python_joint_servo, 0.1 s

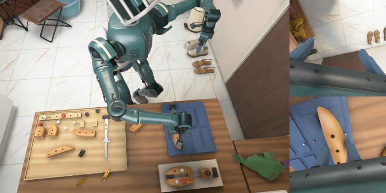R joints 87 28 -89 68 -92 90 82, 572 -176 849, -1 0 -100, -66 -75 1, 37. L joints 106 80 -83 128 -73 106 -107, 318 322 981, -1 0 -100, -39 92 0, 110. Torso joints 303. Base. Camera 618 -482 1756, -32 34 -89, 70 71 2
right.servo_j([1.517, 0.486, -1.545, 1.195, -1.612, 1.562, 1.426])
right.gripper.move(0.037)
left.servo_j([1.844, 1.392, -1.443, 2.226, -1.275, 1.853, -1.861])
left.gripper.move(0.110)
torso.move(0.303)
base.move(0.000, 0.000, 0.000)

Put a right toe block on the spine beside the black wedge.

right.servo_j([1.502, 0.484, -1.573, 1.192, -1.611, 1.524, 1.426])
right.gripper.move(0.000)
left.servo_j([1.845, 1.392, -1.443, 2.226, -1.274, 1.854, -1.861])
